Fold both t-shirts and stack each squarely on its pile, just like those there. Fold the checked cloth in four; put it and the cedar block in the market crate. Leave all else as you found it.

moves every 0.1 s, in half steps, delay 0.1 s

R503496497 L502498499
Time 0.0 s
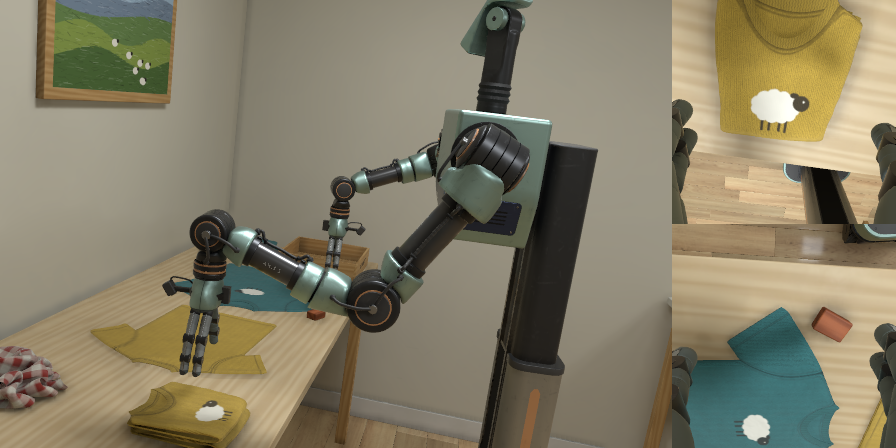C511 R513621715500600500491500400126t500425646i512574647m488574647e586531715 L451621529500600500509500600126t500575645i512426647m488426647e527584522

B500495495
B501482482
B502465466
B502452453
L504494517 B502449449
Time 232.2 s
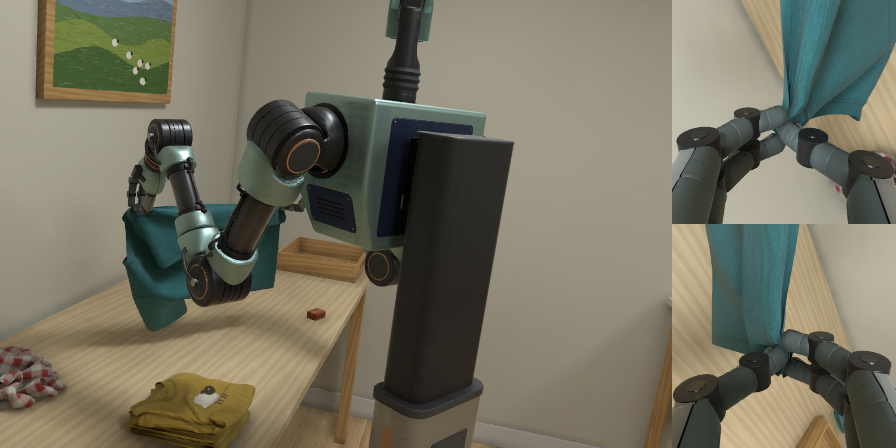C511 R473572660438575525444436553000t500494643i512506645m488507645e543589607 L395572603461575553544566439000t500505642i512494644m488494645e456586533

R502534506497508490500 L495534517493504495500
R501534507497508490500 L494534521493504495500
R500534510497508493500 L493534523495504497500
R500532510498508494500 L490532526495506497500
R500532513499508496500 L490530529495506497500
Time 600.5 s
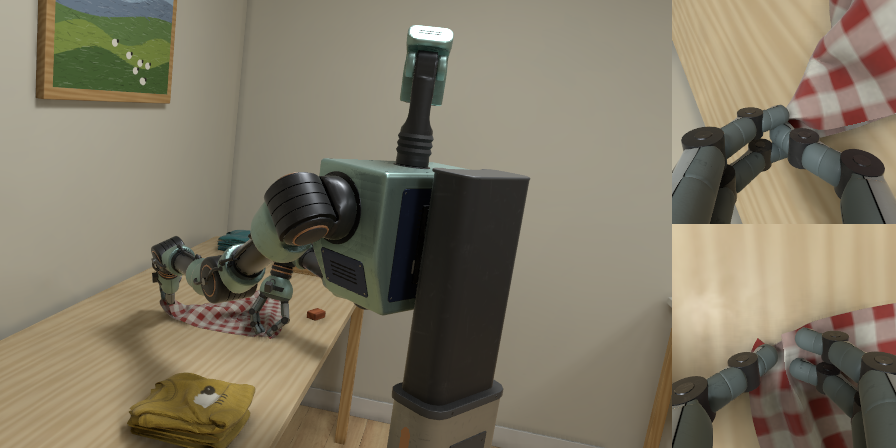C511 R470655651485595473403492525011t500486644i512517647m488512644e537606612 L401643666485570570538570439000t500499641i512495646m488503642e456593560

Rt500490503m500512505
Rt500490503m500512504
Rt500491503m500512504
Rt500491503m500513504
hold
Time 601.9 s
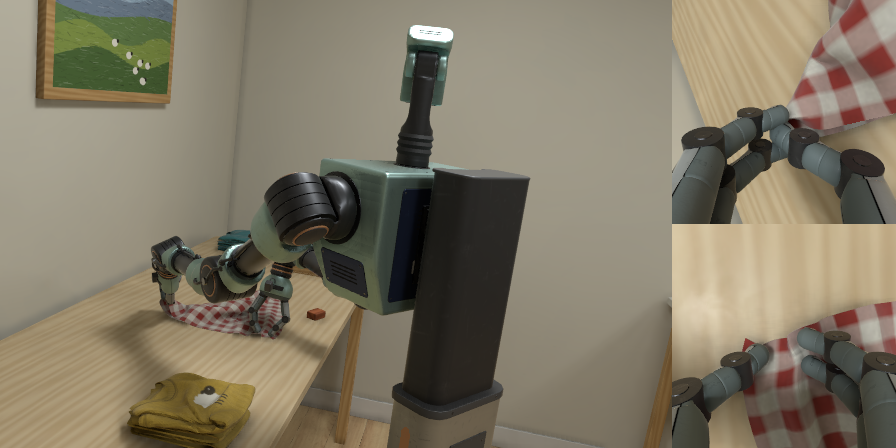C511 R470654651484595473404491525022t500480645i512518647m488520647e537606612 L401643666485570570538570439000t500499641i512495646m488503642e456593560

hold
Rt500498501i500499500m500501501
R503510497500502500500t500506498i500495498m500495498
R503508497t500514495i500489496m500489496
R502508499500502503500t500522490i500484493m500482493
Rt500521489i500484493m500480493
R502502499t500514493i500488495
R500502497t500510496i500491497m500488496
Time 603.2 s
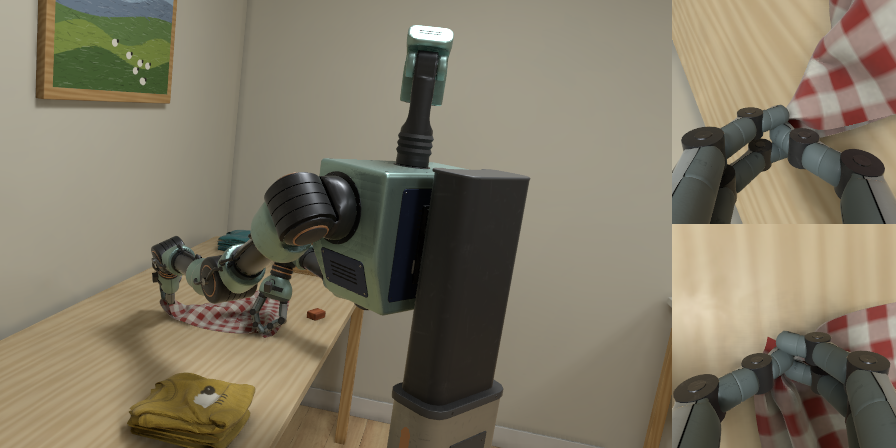C511 R469655651482595473404489526000t500498639i512502642m488507643e537606612 L401643666485570570538570439000t500499641i512495646m488503642e456593560

Ri500490495
R500506497t500513493i500489495m500486494
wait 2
R500502497500498500500t500514493 L500494497
R502496499500498503500 L502488496
R502488499500498503500i500489494 L503484495
R504480499500498503500t500514492i500488494m500485493 L506478492501500502500
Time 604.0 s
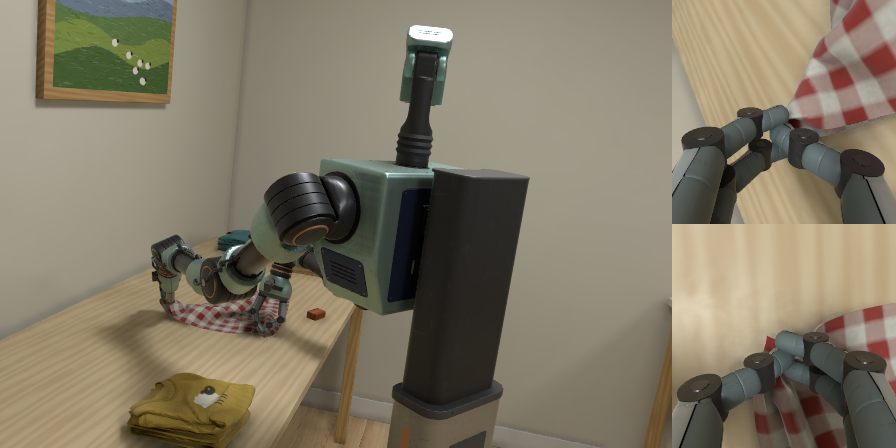C511 R469654651481595473404488525000t500499640i512502643m488505643e537606612 L401642666485570570538570439000t500499641i512495646m488503642e456594560

R503472500501496504500t500511494i500489495m500490496 L507474489
R503466500501496504500t500505498i500493497m500498500 L507470489501500502500
R503462503501494507500i500492497m500498500 L507466489
R503460503501494507500t500509496i500489496m500495498 L509466485501498502500
R504472502501496504500t500512493i500487494m500492496 L507474489
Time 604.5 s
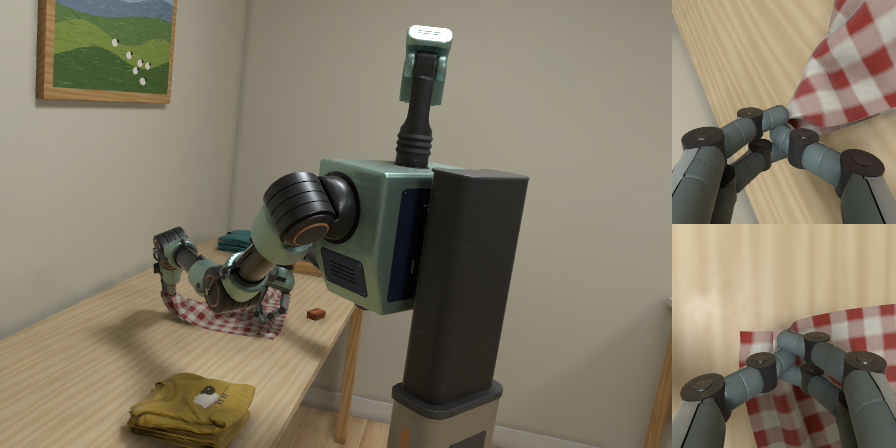C511 R470646652478594473404484521000t500500641i512503644m488500643e537607612 L402634663483569571537571440000t500499641i512495646m488503642e459598557

Rt500514491i500484492m500490495
Rt500515491m500489495
R502498499t500514492m500490495 L502498499
Rt500508496i500491496m500496498
Rt500502498i500495498m500501500 B494503500
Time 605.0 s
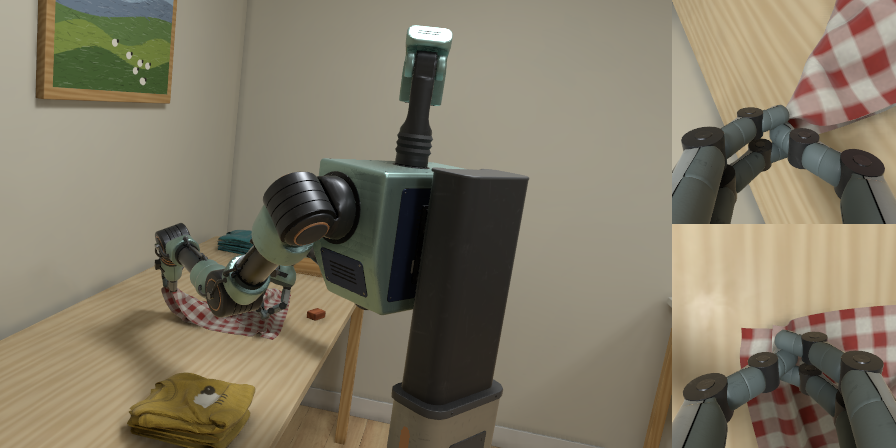C511 R470644652478594473404483520000t500501641i512502644m488499643e537606612 L402633663483569571537571440000t500499641i512495646m488503642e460599557

Rt500496501i500500501m500505502 B482508500
Rt500493502i500502501m500507503 B468515500
B461518500
Rt500494502 B465516500
Rm500507503 B477510500
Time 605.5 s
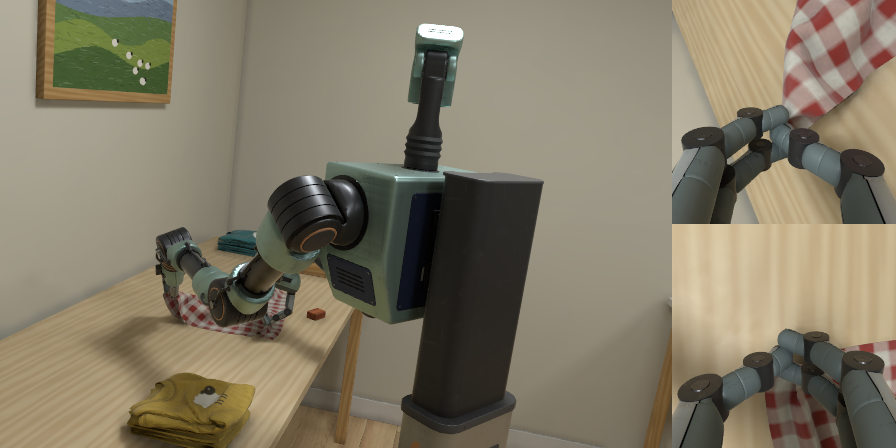C511 R475643636478594473404483520000t500498641i512504646m488501644e542607597 L407632646483568571537571441000t500499641i512495646m488503642e465599542

hold
Rt500494502
Rm500507503
Rm500507503
hold
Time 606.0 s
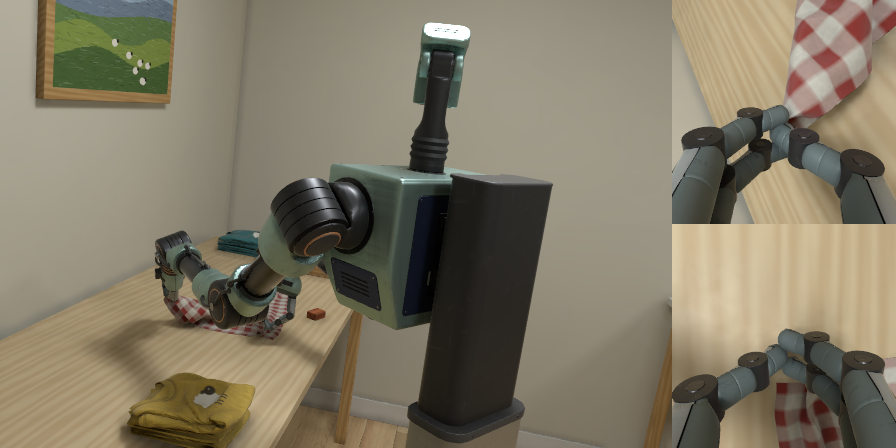C511 R474645637478594472404483520000t500493643i512504646m488507646e542606596 L407634647483569570537571440000t500499641i512495646m488503642e464598540

Rt500508496i500494497m500493497
Rt500496502i500501501m500498500
Rt500496503
hold
Rt500500501m500500501
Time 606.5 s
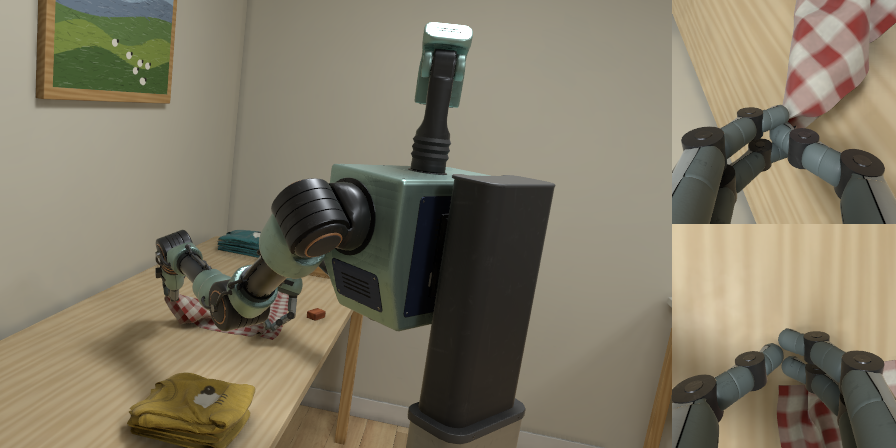C511 R475644635478594473404483520000t500490645i512505647m488506647e542606595 L407633646483569571537571440000t500499641i512495646m488503642e465599540

Rt500503500m500499500
Ri500499500
hold
R500498500502500499500t500500499i500499499m500499499
R499500506503498497500t500498500i500501500m500501500
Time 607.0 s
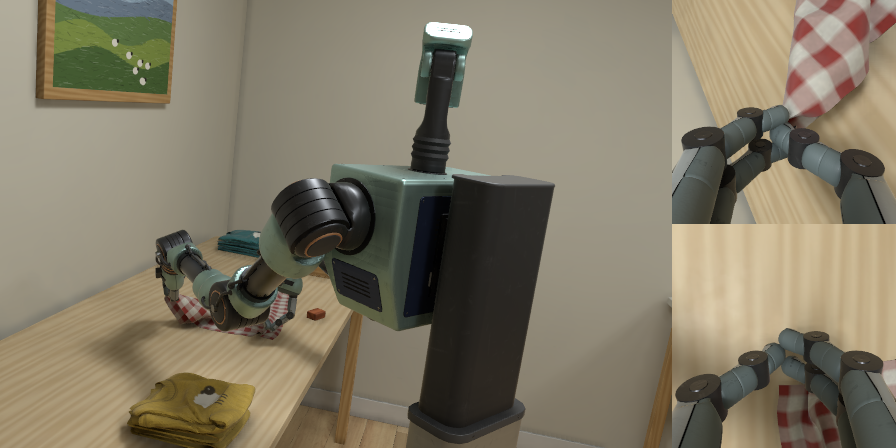C511 R475644635478594473404483520000t500492645i512504647m488505647e542606595 L407633646483569571537571440000t500499641i512495646m488503642e465599540

R496500511506498495500t500495501i500507500m500506500
R497502518511498494500t500495501i500508500m500508500
R493500523514496491500t500494500i500509500m500508500
R492502525514494491500t500495500i500507500m500507500
R492500525515494490500t500494500i500507500m500506500
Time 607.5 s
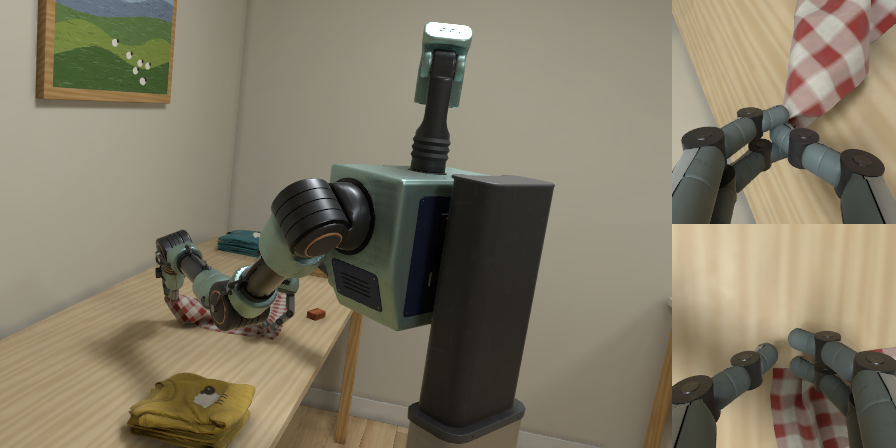C511 R473645641485597481402488516011t500485645i512514646m488513646e539603597 L407633646483569571537571440000t500499641i512495646m488503642e465599540

R495502525515494490500t500495500i500506500m500506500
R493502526515496490500t500493500i500507500m500507500
R493502526515496490500
R493502526515496490500t500494500i500506500m500507500
R493502523514494491500t500495500i500505500
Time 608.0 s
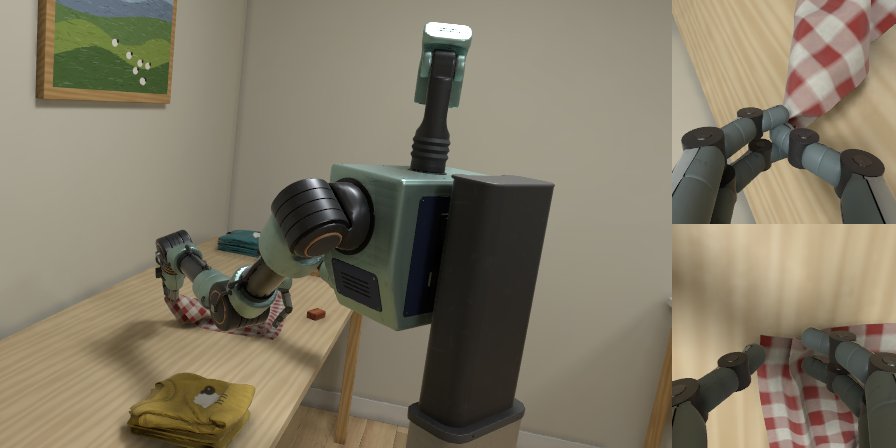C511 R471646648495600493401495510029t500476645i512522646m488522646e534597599 L407633646483569571537571440000t500499641i512495646m488503642e465599540

R494502521512496493500t500495500i500505500m500505500
R497500515511498494500t500497500
R499500508506498495500
hold
hold
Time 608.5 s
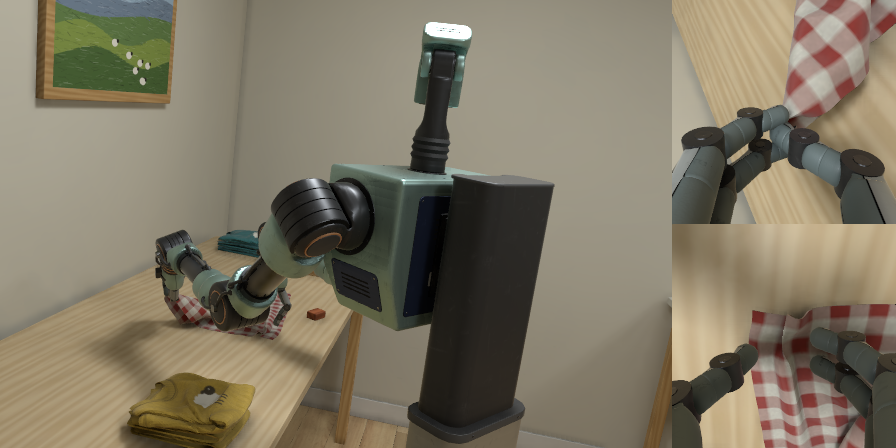C511 R470647652500600500400500507038t500472645i512527646m488527646e531594600 L407633646483569571537571440000t500499641i512495646m488503642e465599540

hold
R500504497
R499512498t500499500i500501500m500501500
R497520497501500502500
R497522497t500498500i500502500m500502500
R496522495
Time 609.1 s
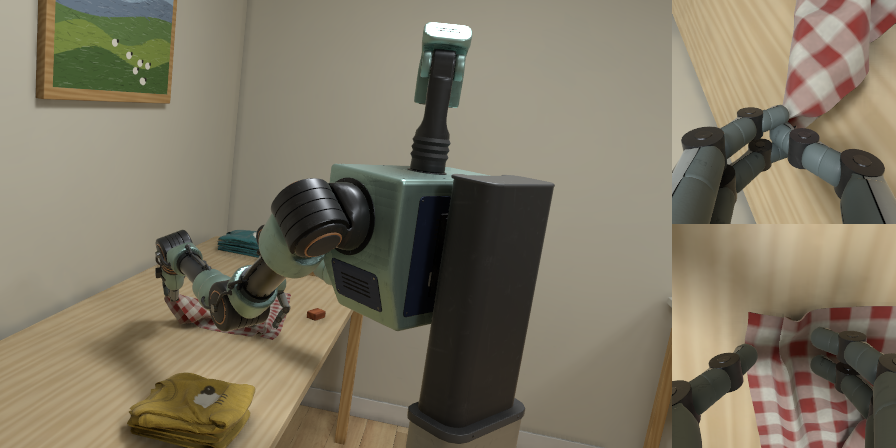C511 R470650652500600500400500507039t500471645i512528646m488528646e531594600 L407633646483569571537571440000t500499641i512495646m488503642e465599540

R497514497i500501500m500501500
R499508496
R500502497
hold
hold
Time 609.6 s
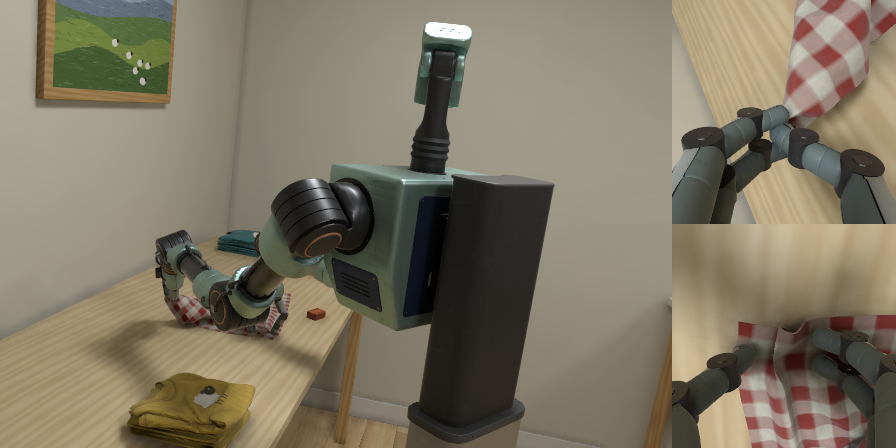C511 R469654651500600500400500507042t500470645i512529646m488529647e531594601 L407633646483569571537571440000t500499641i512495646m488503642e465599540

hold
R504500499
R504504499
R503506497
R502506499
R502506499
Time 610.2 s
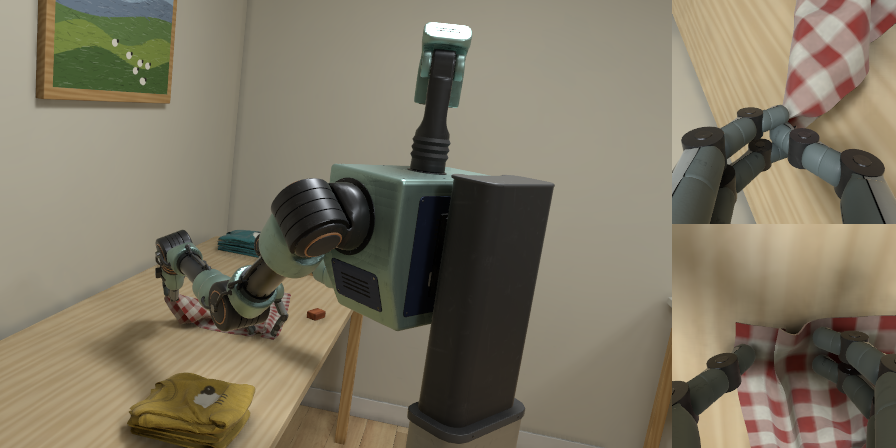C511 R469655652499600501400499507042t500470645i512529646m488529647e531594601 L407633646483569571537571440000t500499641i512495646m488503642e465599540

R503508497
hold
Rt500501500
hold
R503506497i500501501
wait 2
Rt500502500i500499500m500498500
R503506497t500508498i500494499m500494499
Rt500516496i500488497m500488497
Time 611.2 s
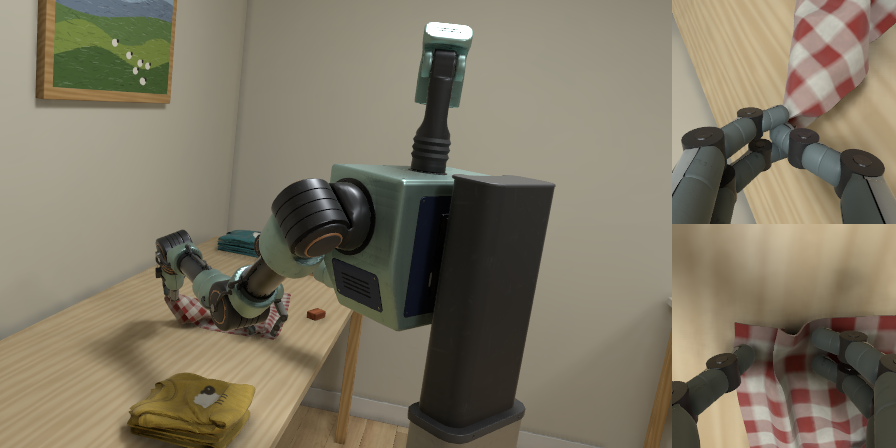C511 R469655652499600501400499507039t500471645i512527646m488527646e531593601 L407633646483568571537571440000t500499641i512495646m488503642e465599540

R502506499t500522492i500483495m500483495
Rt500520493i500483496m500483495
R503502497t500511497i500490498m500489498
R502500496t500502502i500496501m500496501
R502502496t500497503i500500502m500500502
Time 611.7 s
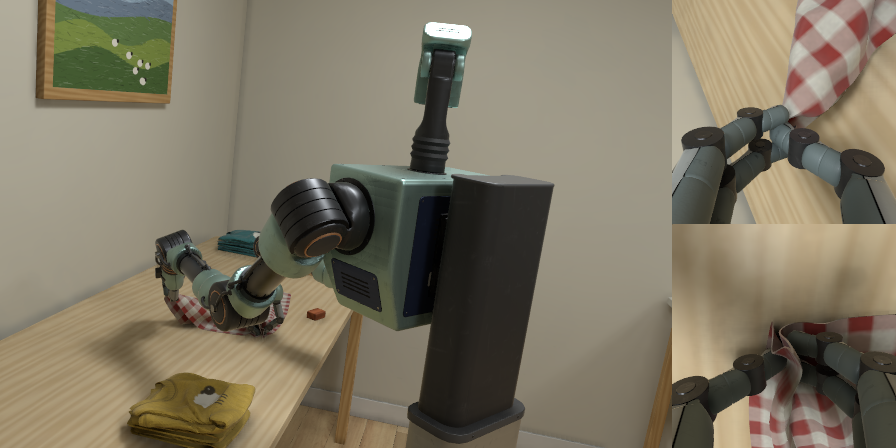C511 R468656652499600500400499507000t500493639i512510642m488510642e531593601 L407633646483569571537571440000t500499641i512495646m488503642e465599540

Rt500496503i500502502m500501502
R503506497499500498500t500496503i500503502m500502502
R503506497t500495503i500504503m500503502
Rt500495503m500504502
Rt500495503i500504503m500504502
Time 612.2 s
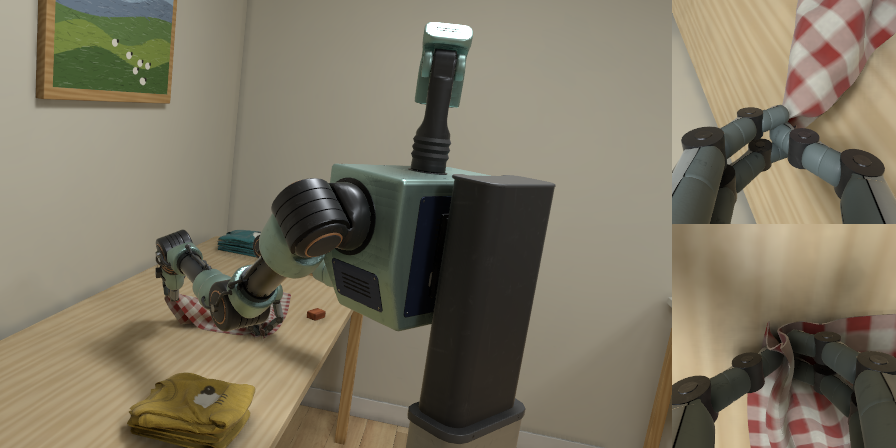C511 R468655652500600500400500507003t500490642i512509644m488510644e531592602 L408633645483568571537571440000t500499641i512495646m488503642e465599540

R503506497t500493503i500507503m500506502
Rt500491503i500509502m500508502
R503506497t500490503i500510502m500508502
Rt500490503i500510502m500508502
Rt500490503i500508503m500507502
R505506496t500493503i500505503m500504502
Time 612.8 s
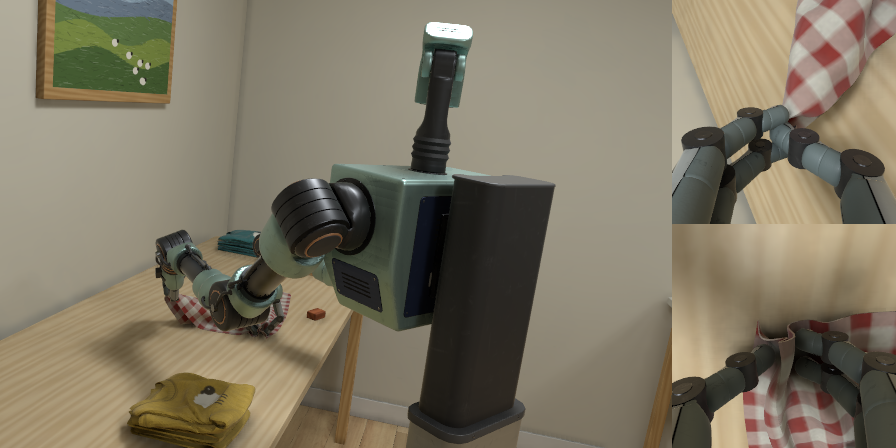C511 R468655652500600500400500507015t500484644i512516645m488516645e530592602 L408633645483568571537571440000t500499641i512495646m488503642e465599540

R505506496t500499501i500502501m500500501
Rt500505499i500497499m500496499
R503506497t500510497i500494498m500492498
Rt500513495i500490497m500489496
Rt500512495i500491497m500490497
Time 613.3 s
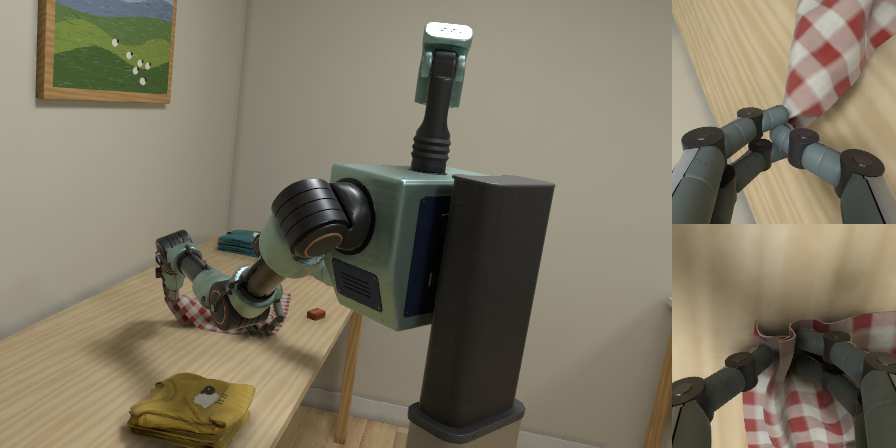C511 R468655652500600500400500507013t500486644i512515645m488515645e530592602 L407633646483569571537571440000t500499641i512495646m488503642e465599540

R503502497t500511495i500491497m500491497
R503502497t500507498i500494499
Rt500506499i500495500m500495499
R503504497t500504499i500497500
Rm500496500
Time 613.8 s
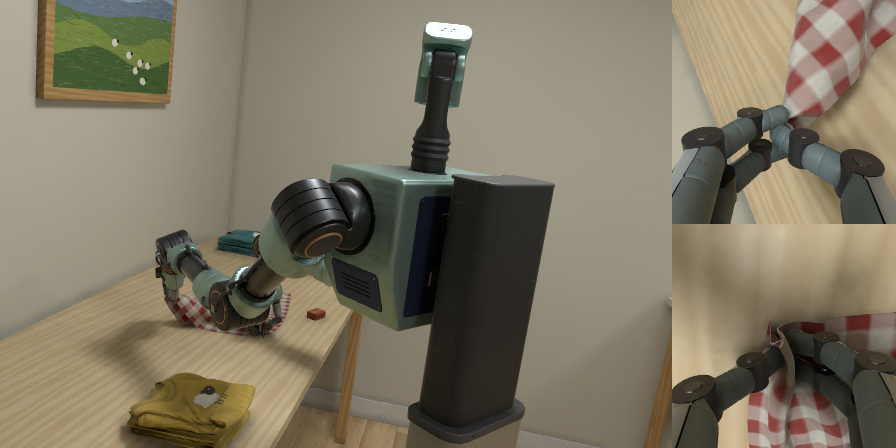C511 R468655652500600500400500507000t500493642i512509644m488509644e530592602 L408633645483569571537571440000t500499641i512495646m488503642e465599540

Rt500501500i500499500m500498500
Rt500502500m500497500
R503506497
Rt500507497i500495499m500493498
R503506497t500511495i500492497m500491496
Rt500517491i500487495m500486494
R503504497t500519490i500485494m500485493
Rt500519489m500484493
R503506497i500485493
Rm500485493
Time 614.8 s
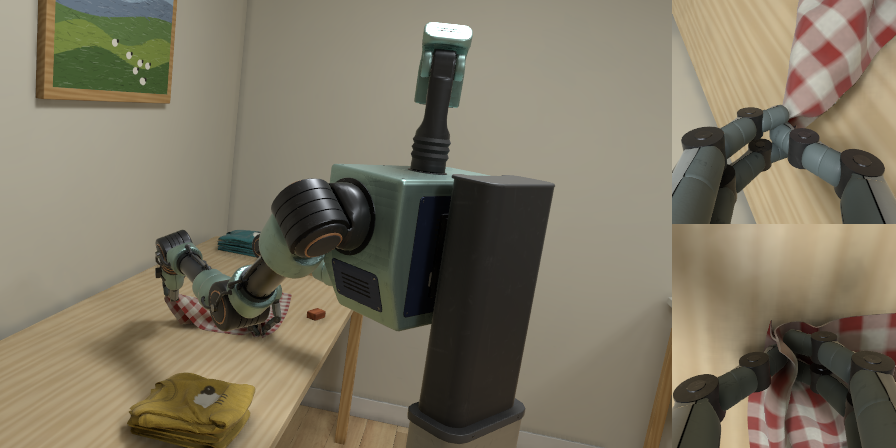C511 R467655652500600500400500507000t500494642i512508644m488507644e530592602 L408633645483568571537571440000t500499641i512495646m488503642e465599540

hold
R503504497
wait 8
R503500497 L503494497
R505494496500498500500 L503490495
R505484496500498503500 L505484493
R505474496501498504500 L505478491501500502500
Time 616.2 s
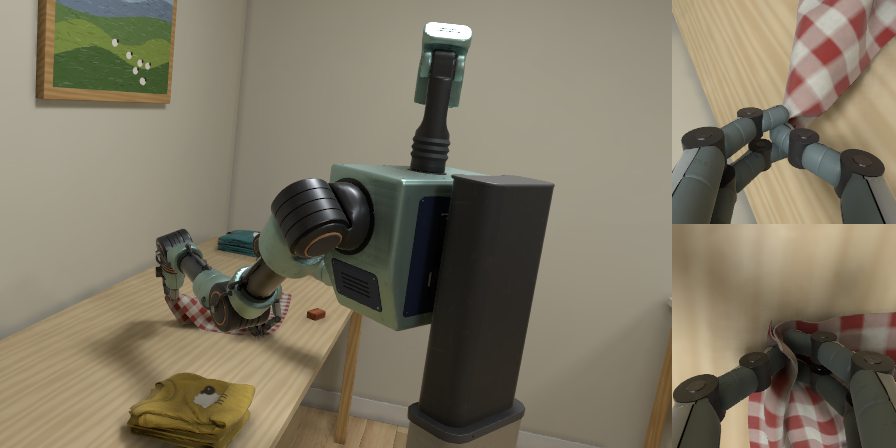C511 R468655652500600500400500507000t500494642i512508644m488507644e530592602 L408632645483569571537571440000t500499641i512495646m488503642e465599540

R506464498499496506500 L507472489
R506462498499496506500 L508470488
R506454501499496506500 L510464484501500502500
R506450498501494507500 L510460481
R509444498500492510500 L511456478503498500500
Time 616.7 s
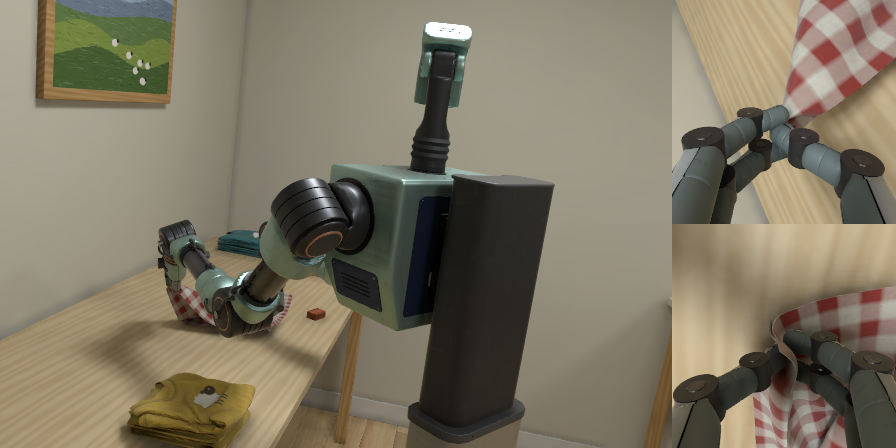C511 R468645652494600500400494504000t500494642i512508644m488507644e532595600 L409625642482568572536572441000t500499641i512495646m488503642e467601538

R509442495500492513500 L514452476503498500500
R509438498501492514500 L515450475503500503500
R509436498504492515500 L517450473503500503500
R512438498507490518500 L517452471
R512436498508490519500 L516450469504500502500
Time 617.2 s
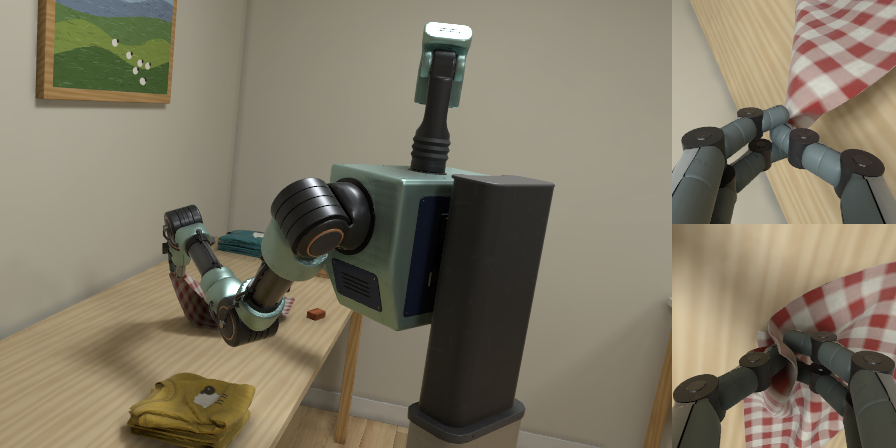C511 R470628651480598502402480495000t500494642i512508644m488507644e535599598 L413611635481566573536574443000t500499641i512495646m488503642e470605536

R512438496508490519500 L517450471
R509436498510490518500 L517450471503500503500
R510440497510488518500 L517450471503500503500
R510438497512488518500 L517452471504500502500
R510438497515490519500 L516452472504500502500
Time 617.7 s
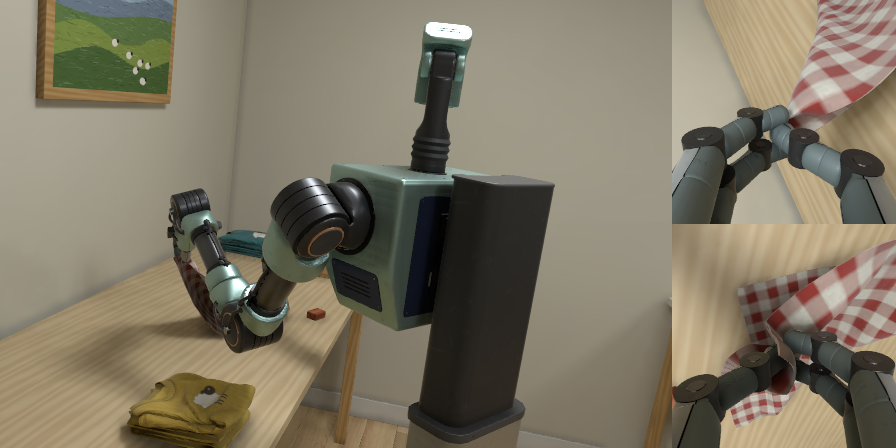C511 R472613651464593508408465483000t500494642i512508644m488507644e538602597 L417599628479563575534576445000t500499641i512495646m488503642e473607534

R510436497516490520500 L516450472
R510440497517488517500 L516450472503500503500
R510438497519488518500 L517448471
R510440497518490516500 L517452471504498502500
R510438497521490516500 L516450472
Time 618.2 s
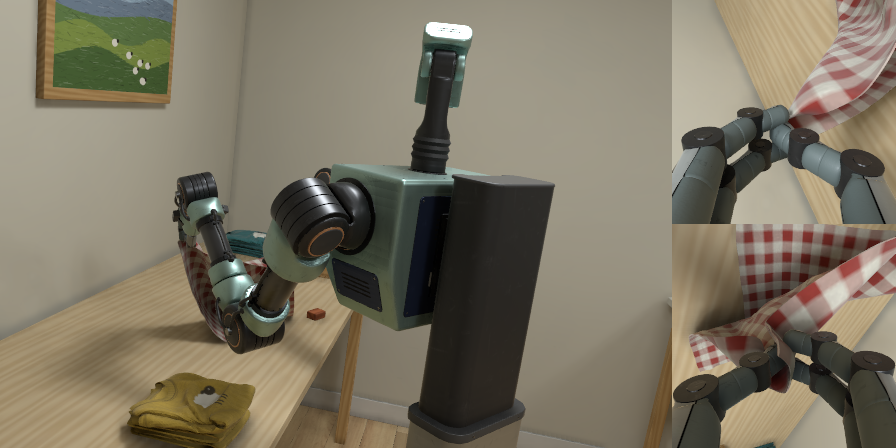C511 R474598651449584517416456469000t500494642i512508644m488507644e539604596 L420588621478561576533578447000t500499641i512495646m488503642e473607535

R509438495520490515500 L516452472503500503500
R507438497521492514500 L514448473503500503500
R507438497521492514500 L514452476
R507436497521492514500 L514450476504498502500
R507438497519494510500 L512450477
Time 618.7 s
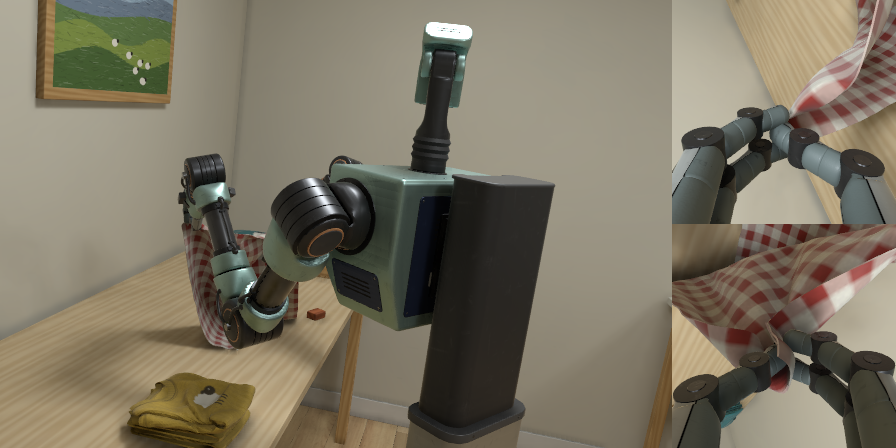C511 R476582651437573527425453454000t500494642i512508644m488507644e539604596 L424575615476558578532580450000t500499641i512495646m488503642e472605536

R507438499520496509500 L512450480503498503500
R506438498519496508500 L509450482503500503500
R506438498518496509500 L510452484503500503500
R505442496516496507500 L510454484
R505448496515496506500 L510458487503498500500
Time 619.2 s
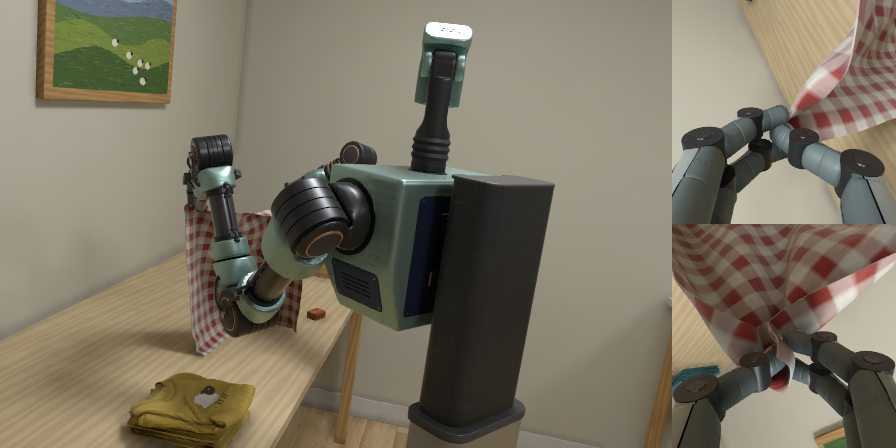C511 R477567651431563536430455444000t500494642i512508644m488507644e536601597 L426563610474555579531582452000t500499641i512495646m488503642e470601540

R505452496512498506500 L507462489504498502500
R505458496512498506500 L505466491
R503466497511498504500 L505470491
R503472497508498504500 L505476493501500502500
R503476497 L503482495
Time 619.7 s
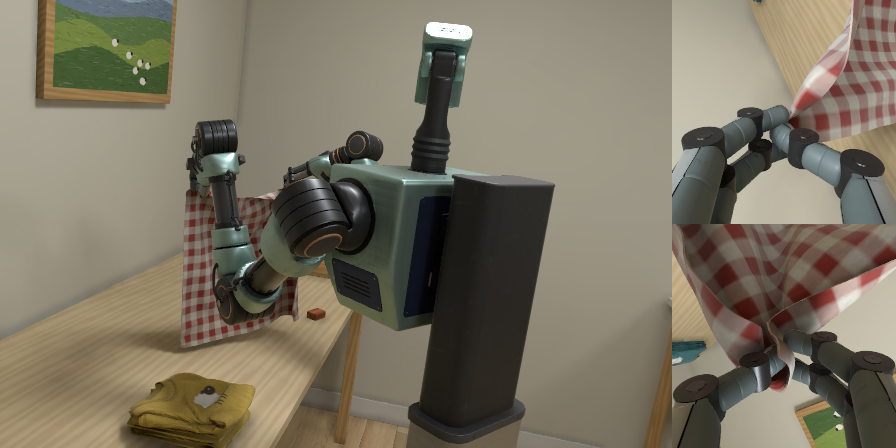C511 R478556650428556541433459437000t500494642i512508644m488507644e533597599 L427555608473554580530583454000t500499641i512496645m488503642e467597543

R504482499504500502500 L503486497
R502490499
L503496497
hold
hold
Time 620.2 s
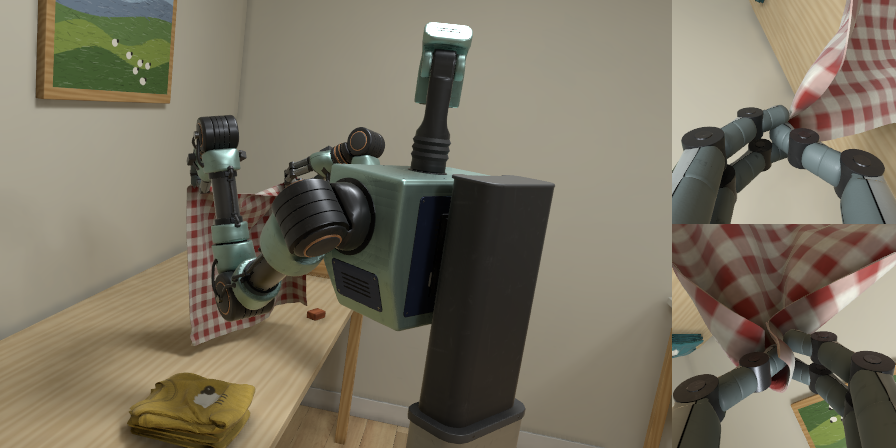C511 R478553650427554542434460436000t500494642i512508644m488507644e532596599 L427553608472553580530584454000t500499641i512495645m488503642e466595544

hold
hold
hold
L503498500
hold
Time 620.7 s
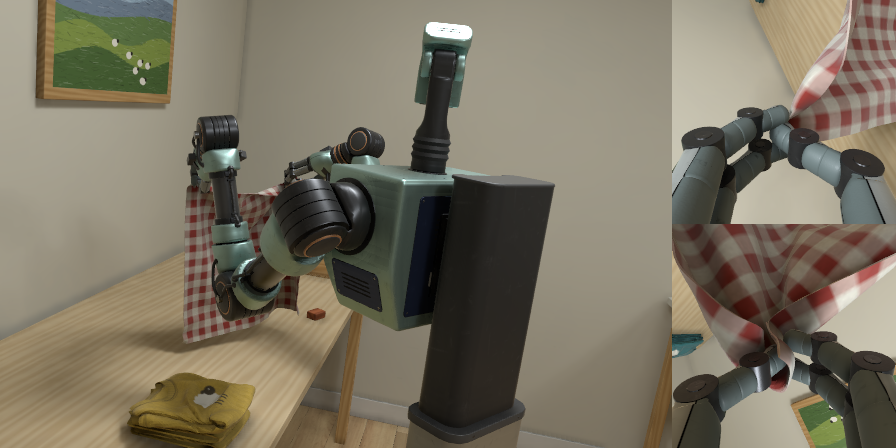C511 R478553650427554542434460436000t500494642i512508644m488507644e532596599 L428553608472553580530584454000t500499641i512495645m488503642e466595545

hold
hold
hold
hold
hold
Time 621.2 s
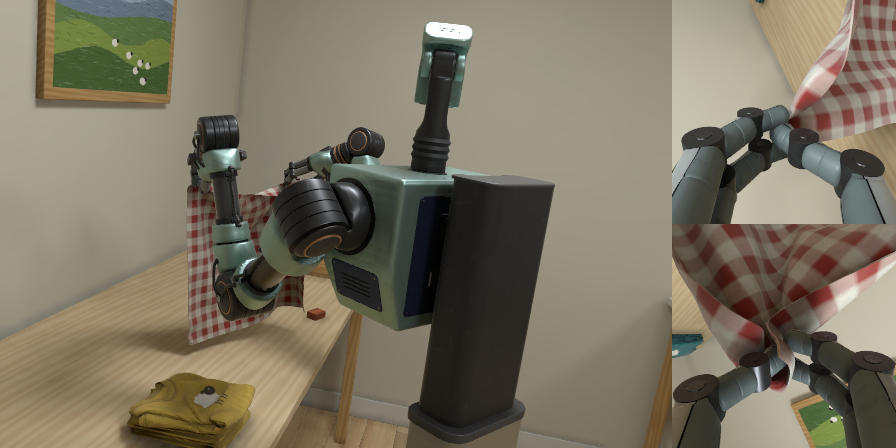C511 R478553650427554542434460436000t500494642i512508644m488507644e532596599 L428553608472553580530584454000t500499641i512495645m488503642e467595545

hold
hold
hold
hold
hold
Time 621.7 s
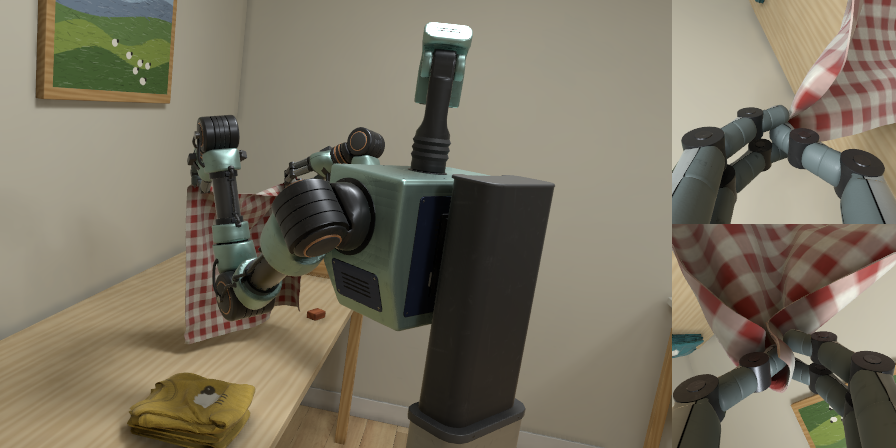C511 R478553650427554542434460436000t500494642i512508644m488507644e532596599 L428553608472553580530584454000t500499641i512495645m488503642e467595545

hold
hold
hold
hold
hold
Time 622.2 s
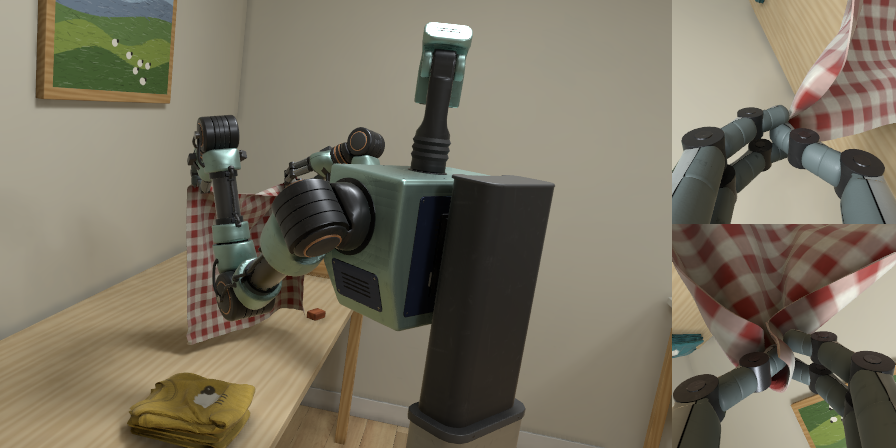C511 R478553650427554542434460436000t500494642i512508644m488507644e532596599 L428553608472553580530584454000t500499641i512496645m488503642e467595545

hold
hold
hold
hold
hold
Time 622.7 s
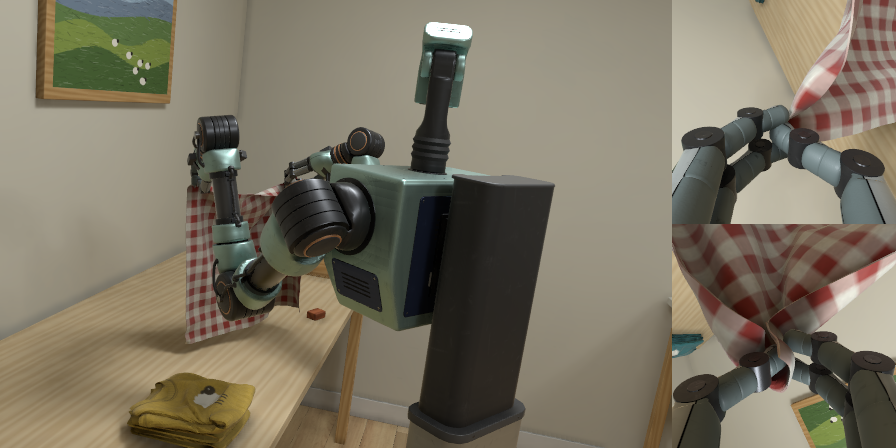C511 R478553650427554542434460436000t500494642i512508644m488507644e532596599 L428553608472553580530584454000t500499641i512496645m488503642e467595545

hold
hold
hold
hold
hold
